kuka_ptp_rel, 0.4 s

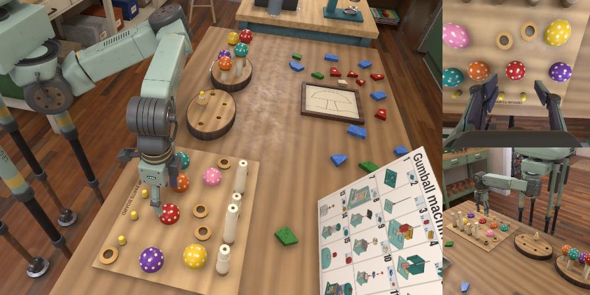R joints -34 110 82 119 69 87 96, 586 -193 103, 0 1 -100, -2 -100 -1, 70. Torso joints 592. Base. Camera 759 -581 689, -8 70 -71, 99 15 5

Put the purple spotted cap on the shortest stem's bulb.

PTP_REL {A1 15.86, A2 -3.47, A3 3.06, A4 -9.53, A5 3.57, A6 1.82, A7 -4.37}
